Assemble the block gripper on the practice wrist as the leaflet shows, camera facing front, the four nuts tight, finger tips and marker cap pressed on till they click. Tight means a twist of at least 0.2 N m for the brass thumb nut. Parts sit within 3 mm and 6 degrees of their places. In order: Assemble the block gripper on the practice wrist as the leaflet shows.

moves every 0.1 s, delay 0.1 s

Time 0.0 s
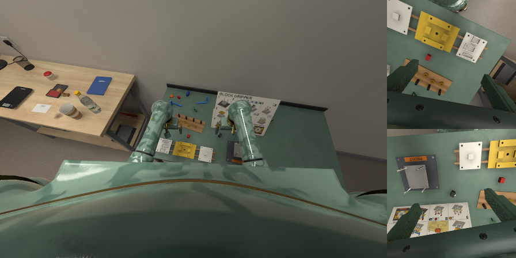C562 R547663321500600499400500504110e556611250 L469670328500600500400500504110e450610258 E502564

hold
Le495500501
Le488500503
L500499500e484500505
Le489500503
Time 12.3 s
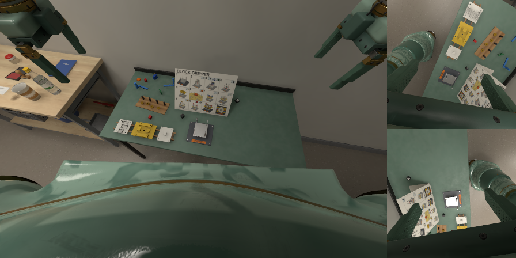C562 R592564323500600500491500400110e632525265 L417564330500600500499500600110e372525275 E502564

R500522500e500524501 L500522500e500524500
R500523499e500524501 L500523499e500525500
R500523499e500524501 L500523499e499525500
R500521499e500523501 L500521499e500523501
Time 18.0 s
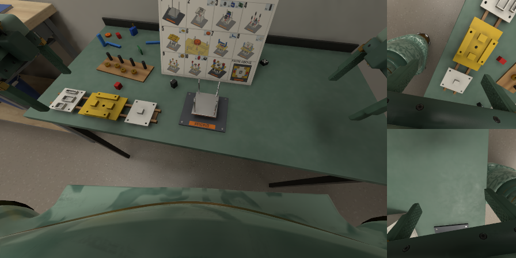C562 R591562300500600499491499400110e636529248 L416562306500600500499500600110e367529258 E502564

R500502499
L500500499501500500500
hold
hold
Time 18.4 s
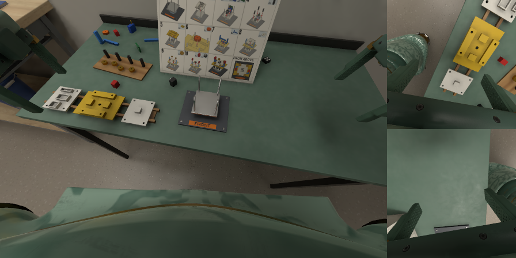C562 R591560298500600500491500400110e637529247 L416560304500600500499500600110e366529257 E502564

hold
L484507510499487500460
L468514521499474500460
L461518525500470500460
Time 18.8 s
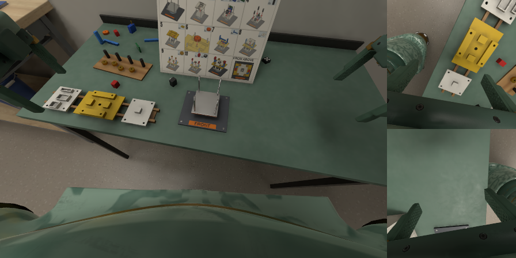C562 R591560298500600500491500400110e636529247 L412562307500600500487500599092e366530256 E502564

L461518526500469500490
L462518526500469500500
L462519526501469501500
L463521525501470501500
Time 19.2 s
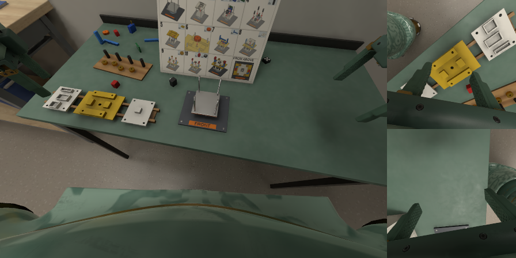C563 R591560298500600500491500400110e637529247 L397569317501600499449502586067e365532255 E502564

L463523524501469501500
L465525524500469500500
L468527522501470500500
L475526517501470501500
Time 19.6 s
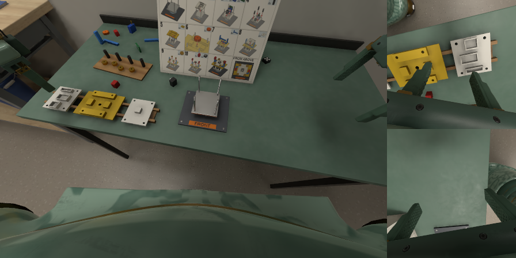C563 R591560298500600500491500400110e637529247 L380581329501600498414502551067e367535259 E502564

R500500499 L483522511501471501500
L491512505501482501500
hold
hold
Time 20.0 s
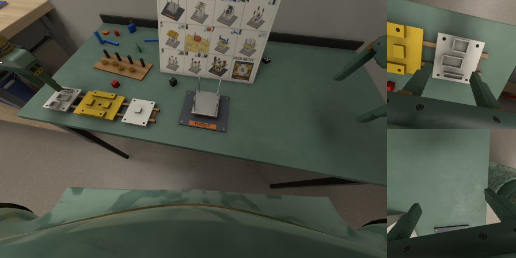C563 R591560298500600500491500400110e637529247 L374588333500600499402501520067e368536261 E502564

L500500500500500500500
hold
hold
L500511500
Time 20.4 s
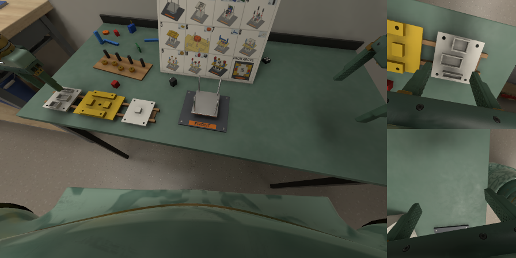C563 R591561298500600500491500400110e637529247 L374588333500600499402501520067e368536261 E502564

L500522500
L500527500
L500526499501499500500
L500519499
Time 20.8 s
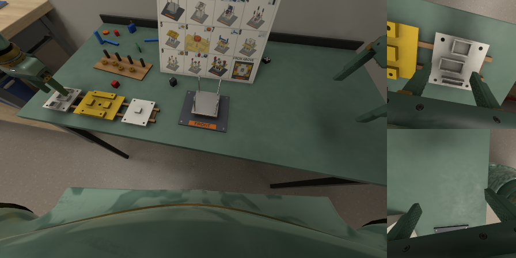C563 R591561298500600500491500400110e637529247 L374597333500600499402501520067e368539261 E502564

L500511499
L500504500500500500500
hold
hold
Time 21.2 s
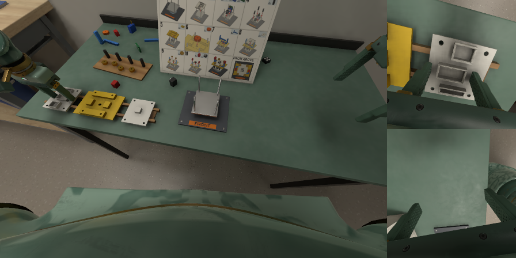C563 R591561298500600500491500400110e637529247 L374602333500600499402500519067e368540261 E502564

L500500499500500500460
L500500499500500500460
L500500500500500500460
L500499500500500500490
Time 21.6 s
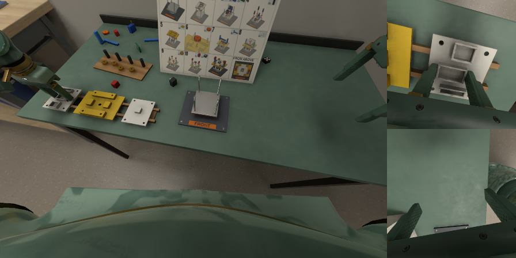C563 R591561298500600500491500400110e637529247 L374602333500600499402500519046e368540261 E502564

L500498500500500500490
L500492499500500500490
L503484499
L514471499
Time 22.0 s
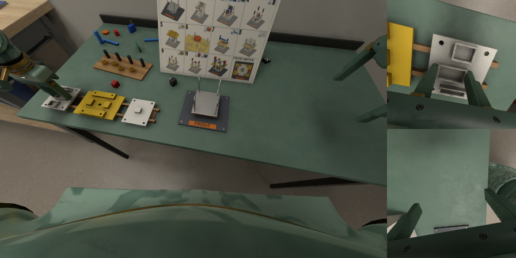C563 R591561298500600500491500400110e637529247 L374599333500600499402501519046e368539261 E502564

L527461498
L538462497
L545470497
L551476497e506490514
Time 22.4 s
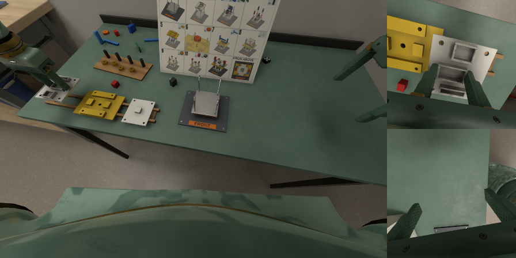C563 R591561298500600500491500400110e637529247 L389584332500600500402500519046e368536263 E502564

L553481496
L555483496
L555486496
L556488496
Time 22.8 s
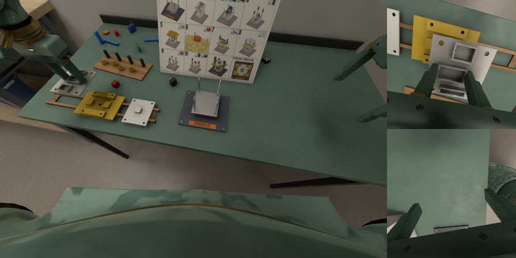C563 R591561298500600500491500400110e637529247 L412577331500600500402500519046e372532271 E502564

L555490496
L555491496
L556492496
L556493496
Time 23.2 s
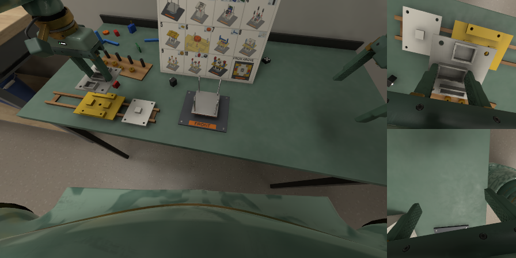C563 R591561298500600500491500400110e637529247 L435573329500600499402500519046e381528282 E502564

L555494496
L555496495
L556496495
L556497496
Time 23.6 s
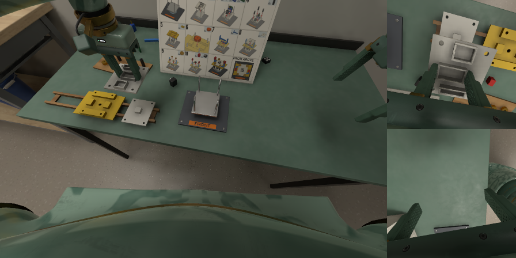C563 R591561298500600500491500400110e637529247 L459571327499600499402499519046e395524295 E502564

L555497496
L555497496
L555498496
L556500496e548499517
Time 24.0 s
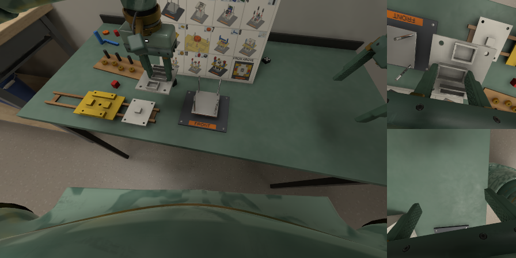C563 R591561298500600500491500400110e637529247 L483571326499600499402499519046e414519304 E502564

L556501496
L556501496
L554502497
L545503497
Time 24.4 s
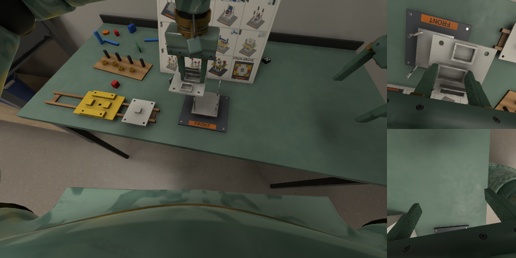C563 R591561298500600500491500400110e637529247 L504571324499600499402499519046e430519308 E502564

L533503498
L517501499
L505500500
hold
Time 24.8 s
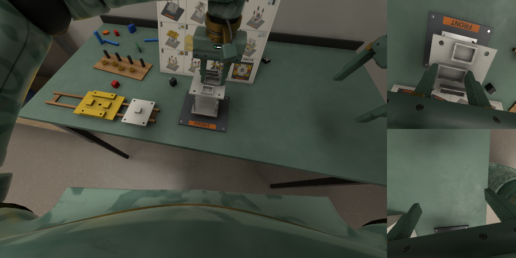C563 R591561298500600500491500400110e637529247 L515573323500600500402500519046e444519308 E502564

hold
L500504499
L500508498
L499507498
